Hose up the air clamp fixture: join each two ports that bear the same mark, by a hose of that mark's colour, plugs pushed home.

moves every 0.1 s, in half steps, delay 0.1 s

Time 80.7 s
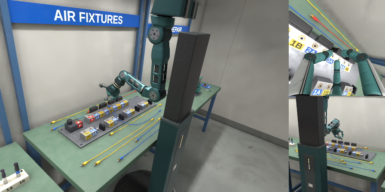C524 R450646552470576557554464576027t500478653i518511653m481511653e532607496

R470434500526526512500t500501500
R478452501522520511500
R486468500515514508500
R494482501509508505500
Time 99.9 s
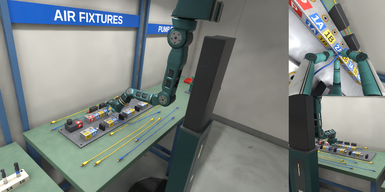C524 R454668536444567549532463587022t500481652i517510652m484510653e545607487

Rt500505500i496498500m505497500
Rt500505500i496498500m505497500
Rt500505500i496498500m505497500
Rt500505500i496498500m505497500
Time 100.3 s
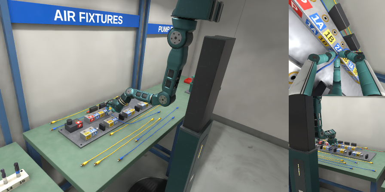C524 R454668536444567549532463587010t500487652i513507652m489506653e545607487

Rt500505500i496497500m505497500
Rt500505500i496497500m505497499
Rt500506500i495497500m506496499
Rt500507499i494497499m503499498
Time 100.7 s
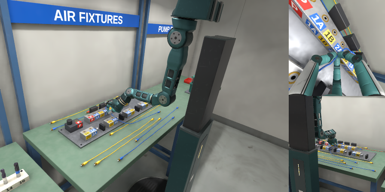C524 R454668536444567549532463587004t500490654i510506653m492505654e545607487

Rt500503498i493496499
Ri492496499
Rt500504498i496497498m504498498
Rt500509497i493496495m508495496
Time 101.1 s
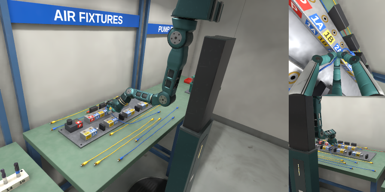C524 R454667536444567549532463587002t500490654i507504655m492505654e545607487

Rt500512495i489494492m512493493
hold
R500504500
hold
R504502497
R507502495
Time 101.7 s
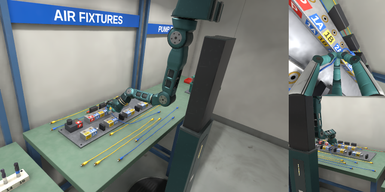C524 R454667536444567549532463587001t500491654i507504653m492505654e545607487

R517500491
R525498490
R533496489
R537494489
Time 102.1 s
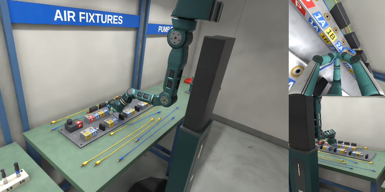C524 R457667535444567549532463587000t500491654i506503653m492505654e548607485

R535492489
R527494492
R514498496
hold
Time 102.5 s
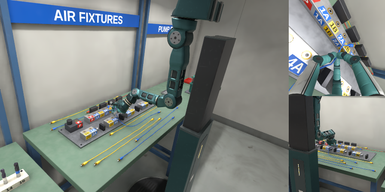C524 R464666533444567549532463587000t500491654i506503653m492505654e554607481

R500500500
hold
hold
R510500501
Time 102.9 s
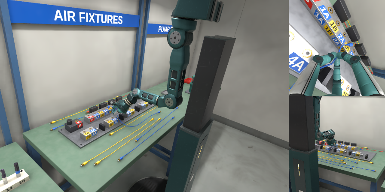C524 R465666533444567549532463587000t500491654i506503653m492505654e554607480

R520498501
R534496499
R540494500502500502500
R540498500
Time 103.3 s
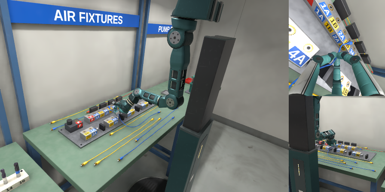C524 R469665533444567549532463587000t500491654i506503653m492505654e556607478

R533498501
R518498499
hold
hold
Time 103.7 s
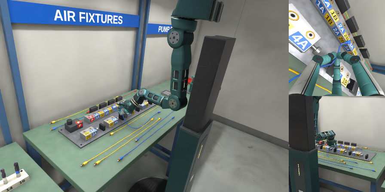C524 R475665533444566549532463587000t500491654i506503653m492505654e559606474

hold
hold
hold
hold
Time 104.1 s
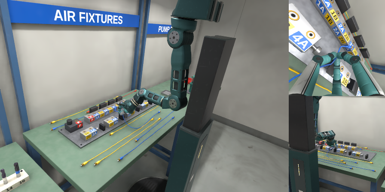C524 R475665533444566550532463587000t500491654i506503653m492505654e559606474

hold
hold
hold
Rm512493493
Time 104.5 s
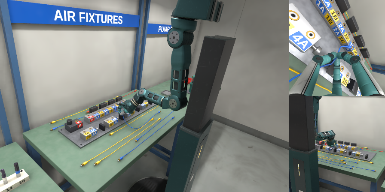C524 R475665533444566550532462587000t500491654i506503653m492505654e559606474

Rt500508496i493496496m509495495
Rt500503497i499499498m504498497
Rt500498498i503502499m499500498
Ri504502500m498501499
Rt500498499i504503500m498501499
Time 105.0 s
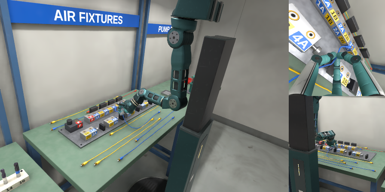C524 R475665533444566550532462587002t500490653i507504652m491505653e559606474

R500500502
R491504509500502500500i501501500
R480506517500506502500
R473508520503514504500
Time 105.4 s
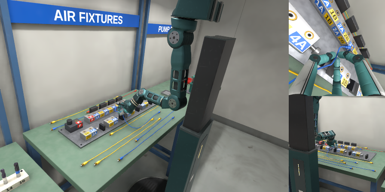C524 R474665534444566550533463587007t500488652i510506652m490506652e559606474

R469508523507524505500
R471508520509532505500
R473506520509536505500
R479504519507538505500
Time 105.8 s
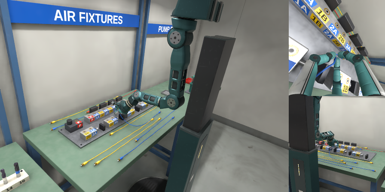C524 R468667539453562563550460577007t500488652i510506652m490506652e556607479

R485504518507536507500
R490502512505524505500
hold
hold
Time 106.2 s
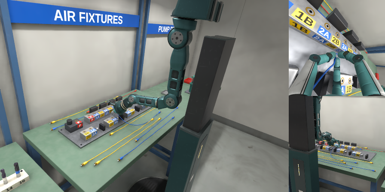C524 R466667542465558574566459563007t500488652i510506652m490506652e554607482

hold
hold
hold
Rt500502500i498499500m501499500
Rt500505500i496498500m504498500
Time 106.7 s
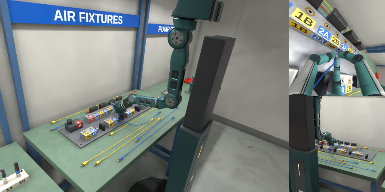C524 R466667542465558574566459563007t500488652i510506652m490506652e554607482

hold
Rt500505500i496498500m504497500
Rt500506499i496498500m506497499
Rt500507499i495497500m506496499
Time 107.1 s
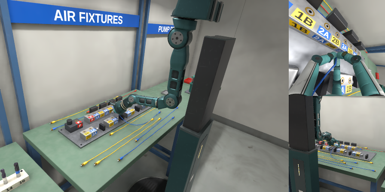C524 R466667542465558574566459563002t500490654i507504653m491505654e554607482

Rt500502498m507496498
Rt500505498m504498498
Rt500509496i493496496m509495495
Rt500513494i489494493m513493492
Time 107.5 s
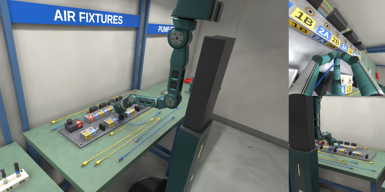C524 R466667542465558574566459563000t500490654i505503654m492505655e554607482

hold
hold
R500498500
R502482498498500498500
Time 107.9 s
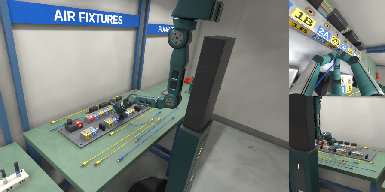C524 R466667542465558574566459563000t500491654i505503654m492504654e554607482

R504462497495500497500
R510438499491502495500
R517420506489504494500
R530412524487504494500
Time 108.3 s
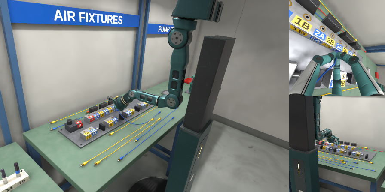C524 R467658542467562571565460565000t500491654i505503654m492504654e555607481

R539414547487506494500
R549430572489508496500
R556452593491508495500
R560474608493510497500
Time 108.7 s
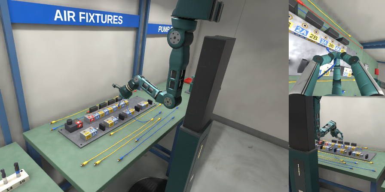C524 R476642553472569567567464565000t500491654i505503653m492504654e553607481

R562488616498510498500
R562498618500510500500
R562504618502510500500
R557510615502512500500
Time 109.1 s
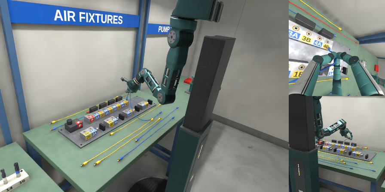C524 R489640577477571567570465562000t500492654i505503653m492504654e545607490

R552516610500512498500
R546526596500510498500
R538536581500510500500
R528548554502506500500
